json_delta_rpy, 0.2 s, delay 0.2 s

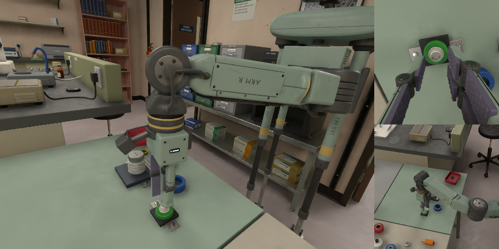R 873 -57 62, 0 0 -100, -34 -94 0, 29. Camera 1072 174 333, -69 -63 -36, -69 72 6

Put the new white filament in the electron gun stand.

{"arm": {"position": {"x": 0.1, "y": 0.0, "z": -1.1}}}
